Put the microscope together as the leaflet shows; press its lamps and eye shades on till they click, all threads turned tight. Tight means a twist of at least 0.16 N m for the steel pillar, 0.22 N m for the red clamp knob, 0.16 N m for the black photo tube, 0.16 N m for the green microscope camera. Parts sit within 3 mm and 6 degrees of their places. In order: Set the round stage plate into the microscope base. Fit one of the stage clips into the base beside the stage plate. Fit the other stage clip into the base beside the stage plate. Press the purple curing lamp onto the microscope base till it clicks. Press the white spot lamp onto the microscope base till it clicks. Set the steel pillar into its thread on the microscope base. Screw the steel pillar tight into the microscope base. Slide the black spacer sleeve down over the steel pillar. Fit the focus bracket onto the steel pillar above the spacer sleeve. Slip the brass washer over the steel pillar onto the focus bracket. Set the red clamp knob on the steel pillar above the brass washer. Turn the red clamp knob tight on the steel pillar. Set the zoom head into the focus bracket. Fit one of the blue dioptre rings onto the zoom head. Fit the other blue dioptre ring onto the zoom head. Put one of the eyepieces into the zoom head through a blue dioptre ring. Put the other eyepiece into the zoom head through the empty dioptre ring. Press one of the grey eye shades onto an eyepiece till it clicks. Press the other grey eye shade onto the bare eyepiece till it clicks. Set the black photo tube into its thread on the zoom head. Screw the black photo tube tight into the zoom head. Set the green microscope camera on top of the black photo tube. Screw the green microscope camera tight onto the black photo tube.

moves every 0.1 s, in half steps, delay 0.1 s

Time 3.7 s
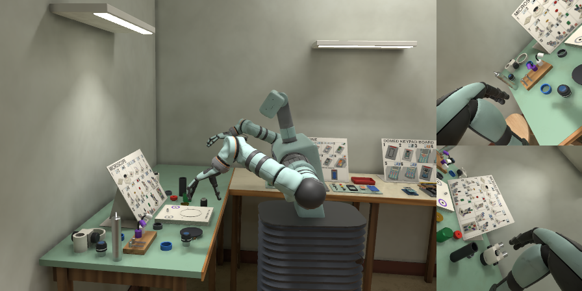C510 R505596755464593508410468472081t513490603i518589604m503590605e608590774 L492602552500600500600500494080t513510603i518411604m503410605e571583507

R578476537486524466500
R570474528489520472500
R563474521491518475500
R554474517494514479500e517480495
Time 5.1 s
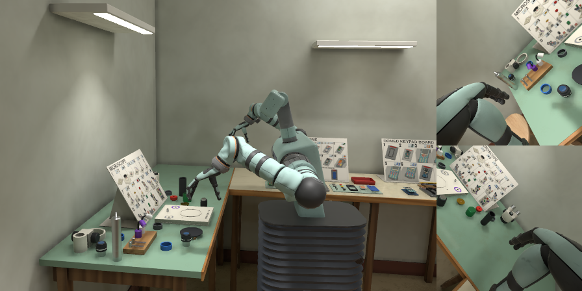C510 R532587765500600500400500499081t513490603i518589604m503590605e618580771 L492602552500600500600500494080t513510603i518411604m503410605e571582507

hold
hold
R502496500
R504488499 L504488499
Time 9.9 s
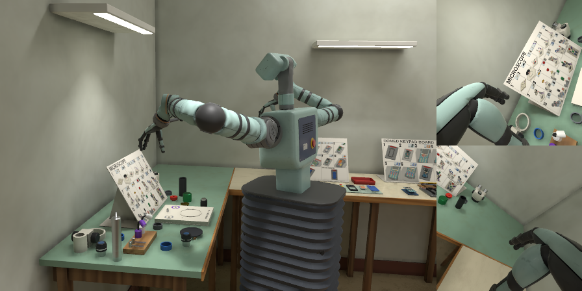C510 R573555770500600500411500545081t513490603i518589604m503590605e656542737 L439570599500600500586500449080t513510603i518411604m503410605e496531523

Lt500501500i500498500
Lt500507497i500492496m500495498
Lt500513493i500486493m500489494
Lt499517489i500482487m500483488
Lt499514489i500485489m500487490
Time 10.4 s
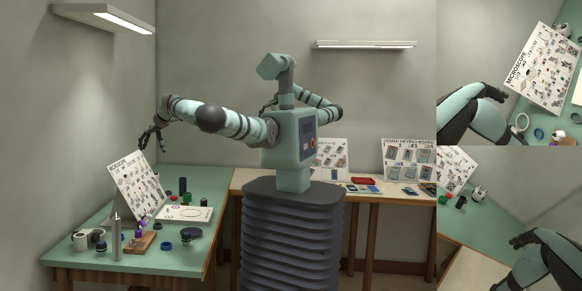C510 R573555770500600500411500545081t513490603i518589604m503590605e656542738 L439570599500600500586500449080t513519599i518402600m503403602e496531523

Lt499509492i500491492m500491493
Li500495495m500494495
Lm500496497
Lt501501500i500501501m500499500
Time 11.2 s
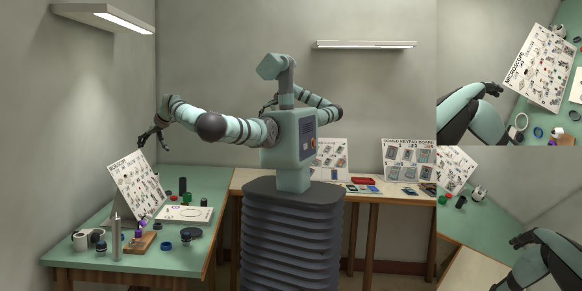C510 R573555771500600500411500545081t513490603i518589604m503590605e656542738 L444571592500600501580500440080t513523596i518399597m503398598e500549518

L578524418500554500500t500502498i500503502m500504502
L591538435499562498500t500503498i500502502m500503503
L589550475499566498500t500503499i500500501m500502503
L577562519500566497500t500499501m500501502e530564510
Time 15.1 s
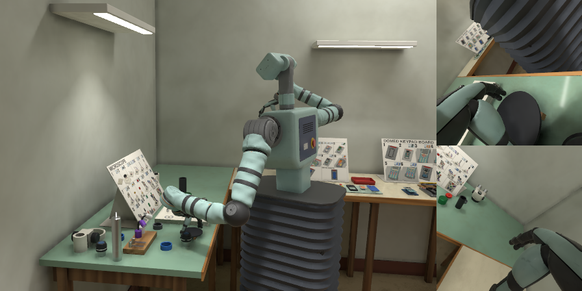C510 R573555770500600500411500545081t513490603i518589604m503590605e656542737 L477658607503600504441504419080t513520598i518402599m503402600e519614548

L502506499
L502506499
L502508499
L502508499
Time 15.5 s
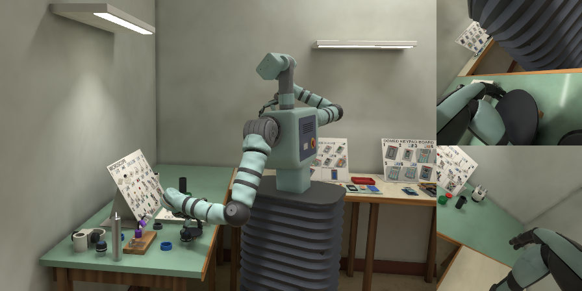C510 R573555770500600500411500545081t513490603i518589604m503590605e656542737 L477660607502600504441504419080t513520598i518402599m503402600e520615549

L500496497
L499496498
hold
hold
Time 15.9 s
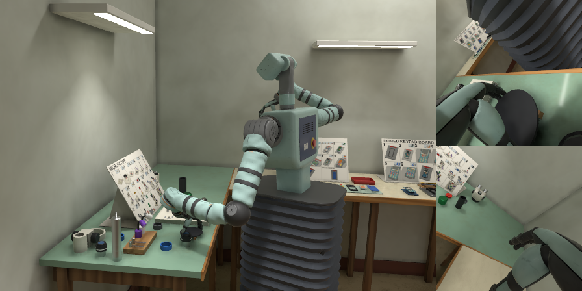C510 R573555770500600500411500545081t513490603i518589604m503590605e656542737 L477659607502600503441504419080t513520598i518402599m503402600e520615549

hold
hold
L500492497
L500486497502500499500t500499500
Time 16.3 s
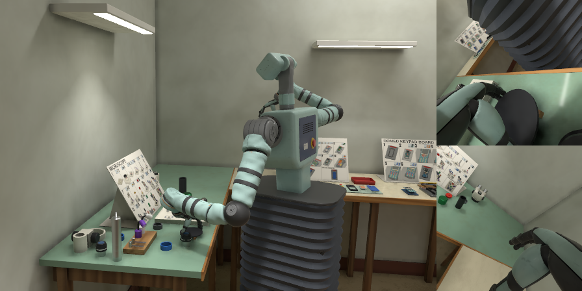C510 R573555770500600500411500545081t513490603i518589604m503590605e656542737 L477659607502600503441504419080t513520598i518402599m503402600e519615549

L500488497
hold
hold
Lt500498501i500501501m500502501
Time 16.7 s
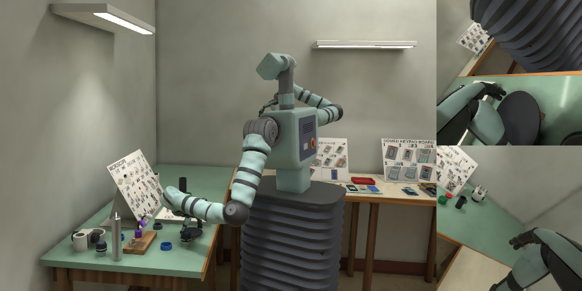C510 R573555770500600500411500545081t513490603i518589604m503590605e656542737 L477658606503600504441505419080t513519598i518402599m503402600e519614548

Lt500496503i500503503m500504503
Li500504503
Li500507504m500504503
Lt500497501i500509504m500505503
Lt500495502m500505502
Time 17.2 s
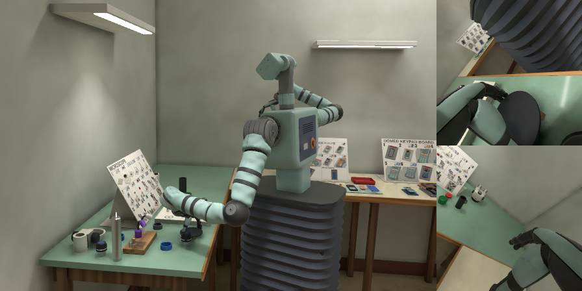C510 R573555770500600500411500545081t513490603i518589604m503590605e656542737 L477658606503600504441505419080t513515601i518408603m503407604e519614548

Li500502501m500506502
Lt500501499m500505500
Lt500501499m500501500
Lt500495501i500505501
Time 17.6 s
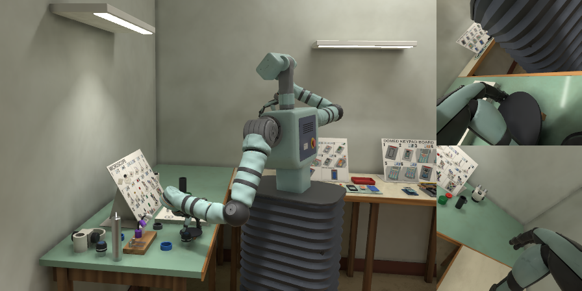C510 R573555770500600500411500545081t513490603i518589604m503590605e656542737 L477658607503600504441505419080t513516600i518409604m503412605e519614548

Lt500489503i500507502m500501500
Lm500502501
Lt500493502m500503501
Li500508503m500504501
L502496499
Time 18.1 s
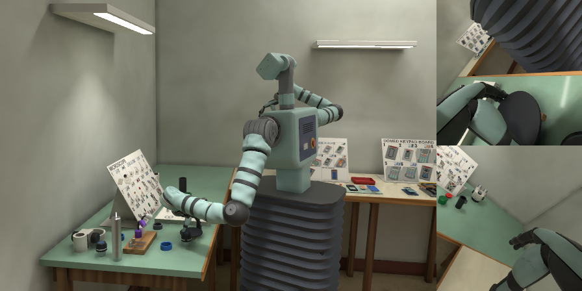C510 R573555770500600500411500545081t513490603i518589604m503590605e656542737 L477658606503600504441505419080t513512602i518410604m503410605e519614548

L502480499t499494502
L500464497
L499460498
L500464500t500492502i499506502m500502500
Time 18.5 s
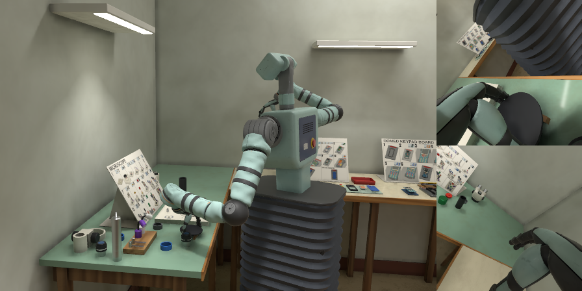C510 R573555770500600500411500545081t513490603i518589604m503590605e656542737 L477653606503600504441505419080t513513602i518411604m503411605e517612545

L502478499
hold
hold
Lt500495501m501504501
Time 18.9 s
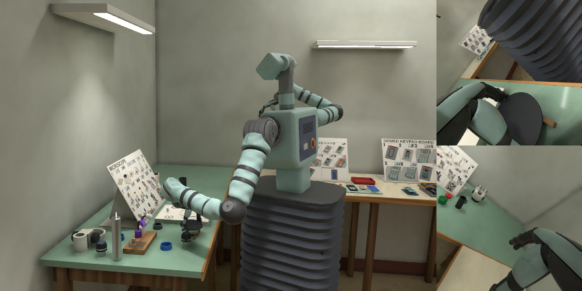C510 R573555770500600500411500545081t513490603i518589604m503590605e656542737 L477649606503600504441505419080t513512602i518410604m503410605e516611544

hold
L499488506
L498474517e485498507
L496464541e473500521
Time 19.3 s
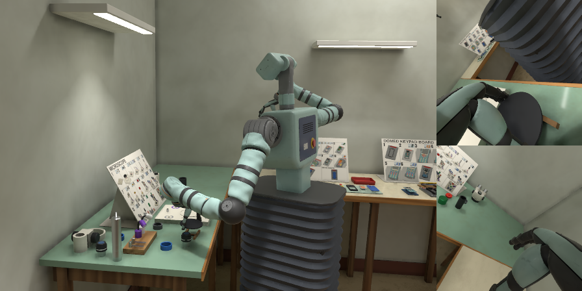C510 R573555770500600500411500545081t513490603i518589604m503590605e656542737 L477647608503600504441505419080t513512602i518410604m504410605e515610544

L494464570e459504539
L492470592e450508556
L491476603e451510571
L490482606e456510581
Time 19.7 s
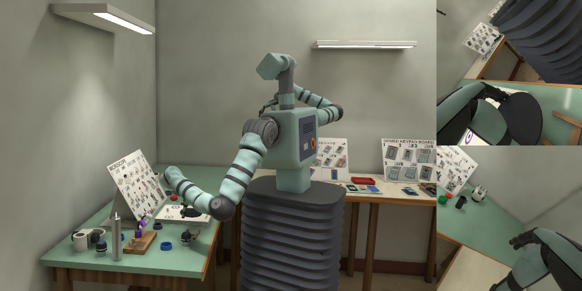C510 R573555770500600500411500545081t513490603i518589604m503590605e656542737 L474640631503600503441505419080t513512602i518410604m504410605e504612556

L490490606e466508587
L493502599e476508587
L494516588e489508581
L496526566e500510566
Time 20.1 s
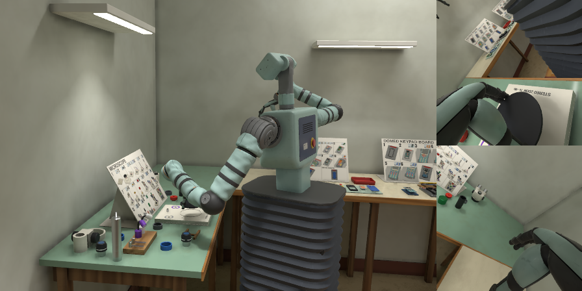C510 R573555771500600500411500545081t513490603i518589604m503590605e656542737 L473642650504600503441505419080t513512602i518410604m504410605e498613575

L498534540e511510544
L501536517
L501532504
L502520499501500502500
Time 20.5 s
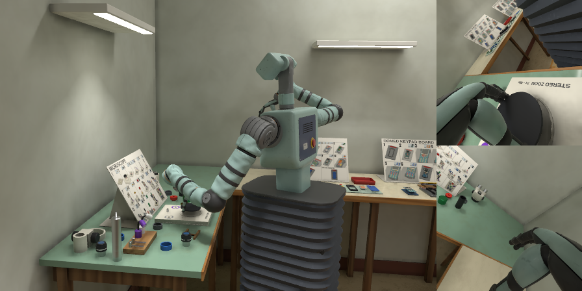C510 R573555771500600500411500545081t513490603i518589604m503590605e656542737 L472650656503600504441505419080t513512602i518410604m504410605e501615582

L500506497
L500500497t498495501i499508502
hold
hold
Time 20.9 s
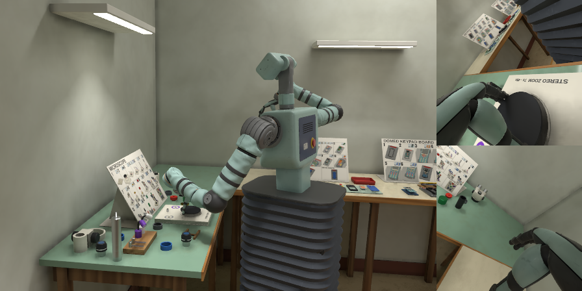C510 R573555771500600500411500545081t513490603i518589604m503590605e656542737 L472651656503600504441505420080t513512602i518410604m504410605e501615582

L500498497
L500502497
L502504496
L502504496
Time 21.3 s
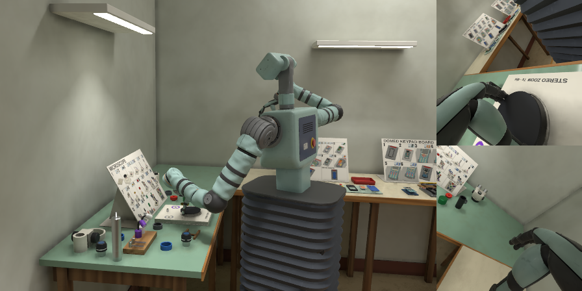C510 R573555771500600500411500545081t513490603i518589604m503590605e656542737 L472652655503600504441505419080t512512602i518410604m504410605e501616582

L500504497
L500506497
L502508499
L500496497t500495501
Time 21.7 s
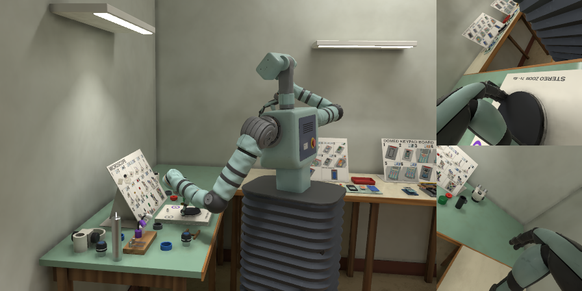C510 R573555770500600500411500545081t513490603i518589604m503590605e656542737 L472653655502600504441505419080t512513602i518411604m504410605e502616582

L500496497
hold
hold
hold
hold
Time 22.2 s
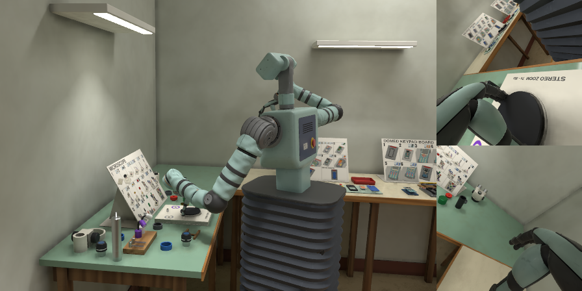C510 R573555771500600500411500545081t513490603i518589604m503590605e656542737 L472653655503600504441505419080t513512602i518410604m504411605e501616582

Lt500495501i500506502m500503500
L502498499t500498500i500503501m500501500
Lt500501500i500500499m500499500
Lt500501499i500499499
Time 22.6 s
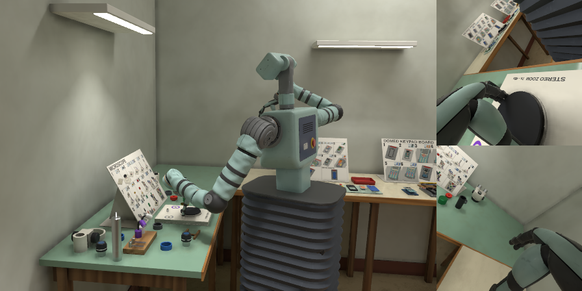C510 R573555771500600500411500545081t513490603i518589604m503590605e656542737 L472653655503600504441505419080t512513602i518410603m504410605e502616582

Lt500501499i500498499m500498499
Lt500502499i500497499m500497498
Lt500503498i500497498m500496497
Lt500503499m500495497
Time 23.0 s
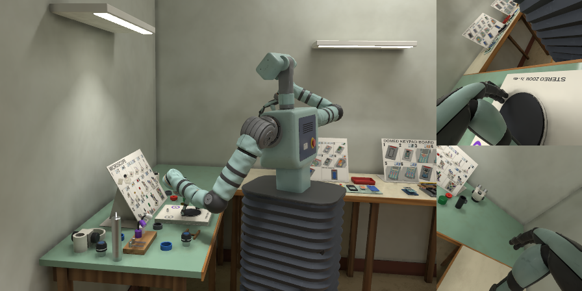C510 R573555771500600500411500545081t513490603i518589604m503590605e656542737 L472653655503600504441505419080t512516600i518407602m504407603e502616582

Li500498498
Li500498499
hold
L500486497i500499500
L500474497i500499500
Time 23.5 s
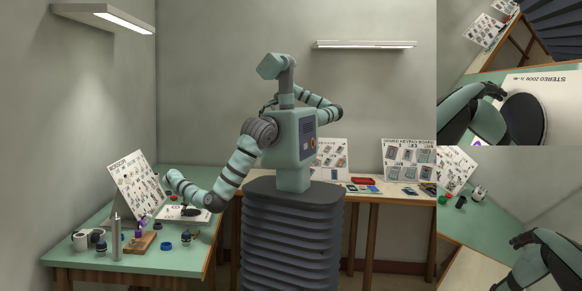C510 R573555771500600500411500545081t513490603i518589604m503590605e656542737 L472652655503600504441505419080t513518600i518404600m504403601e501616581

L500470497
L502470499
L502474499
L500478497
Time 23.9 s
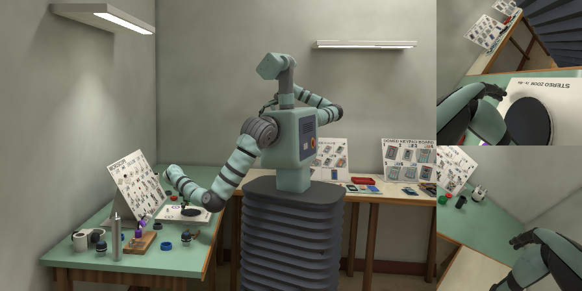C510 R573555770500600500411500545081t513490603i518589604m503590605e656542737 L473646655503600504441505419080t513518600i518404600m504403601e499614580

L500484497
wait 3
Li500501501
Lt500498501i501503502m500502501
Lt500495502i501505503m501504502
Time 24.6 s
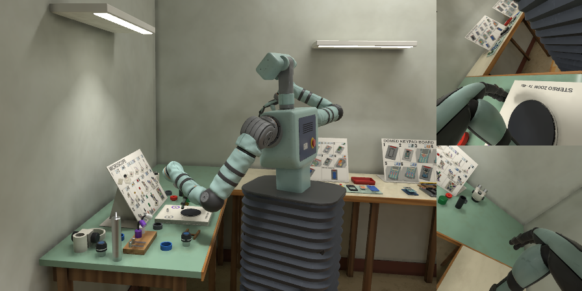C510 R573555771500600500411500545081t513490603i518589604m503590605e656542737 L473644655503600504441505419080t513518600i518404601m504403601e498614580

Lt500494503i502506503m502506503
Lt500494503m502505503
hold
Lt500498501
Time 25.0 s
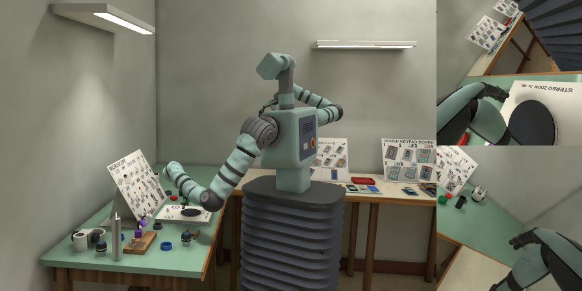C510 R573555771500600500411500545081t513490603i518589604m503590605e656542737 L473644655503600504441505419080t512512603i520410604m505409605e498614580

hold
hold
Le478484484
L500496500e451462462
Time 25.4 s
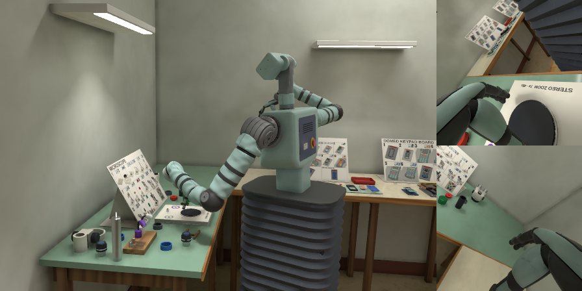C510 R573555771500600500411500545081t513490603i518589604m503590605e656542737 L473644655503600504441505419080t512510603i520410604m506410605e496612578

Le438446455
L499498496e437438460
Le438434469
Le442430477
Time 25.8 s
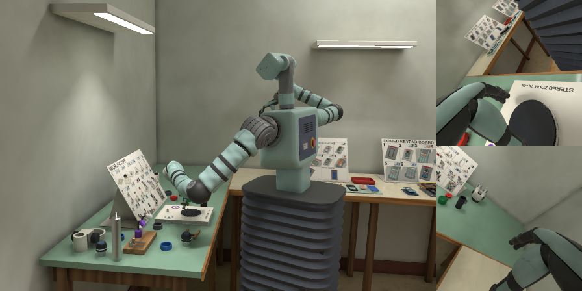C510 R573555770500600500411500545081t513490603i518589604m503590605e656542737 L473644656502600503441504419080t512511603i520410604m506410605e483599570

Le445426487
L500496497e451426495
Le463442501
hold
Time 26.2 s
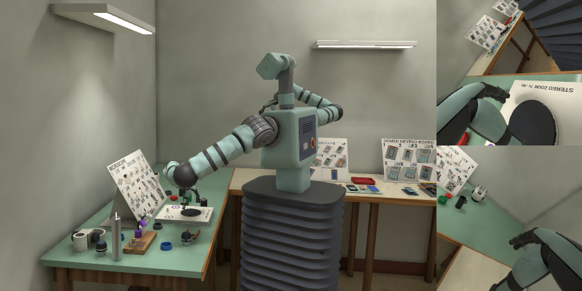C510 R573555770500600500411500545081t513490603i518589604m503590605e656542737 L473644656502600504441504419080t512511603i520410604m506410605e472585568

hold
hold
L493478485500488500500t500495501i500509501m500505500
L486460468500474500500t500490501i500515501m500511500
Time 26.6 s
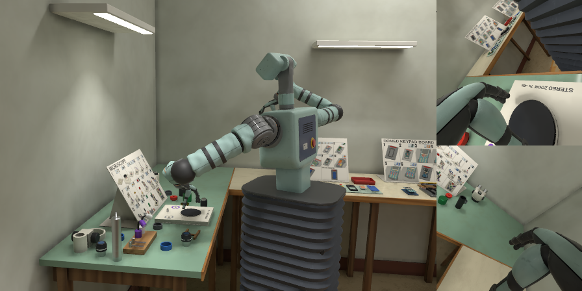C510 R573555771500600500411500545081t513490603i518589604m503590605e656542737 L472642654503600504444505417080t512509604i520413604m506411605e472583566

L475456448499458498500t500488501i500515501m500512500
L465458431498446497500t500487500i500513500m500512500
L460466425498440497500t500488500i500513500m500512500
L461474426499438498500t500488500i500512500m500512500
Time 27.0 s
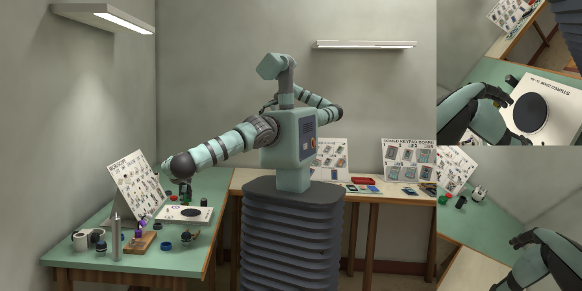C510 R573555770500600500411500545081t513490603i518589604m503590605e656542737 L464634641502600503480504402053t513494605i520431605m506426605e474573549

L464478430499438498500t500488500i500512500m500512500
L463480432499436498500t500489500i500505500m500512500
L466484436497436500500t500491500i500505500m500505500
L468484436497436500500t500497500m500505500
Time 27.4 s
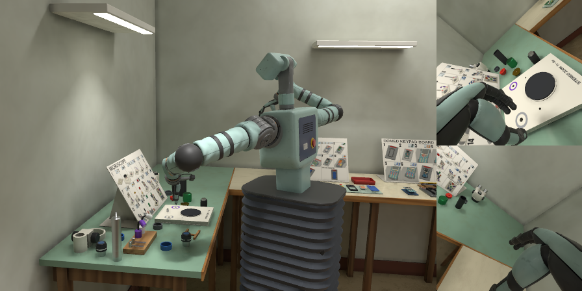C510 R573555770500600500411500545081t513490603i518589604m503590605e656542737 L456630626502600503528502404028t512481605i520441605m506440605e481563536

L468486436499436498500t500497500m500503500
L467488437499436498500t500497499i500502499m500503499
L468488439497436500500t500498500i499500500m500502500
L468488439497436500500
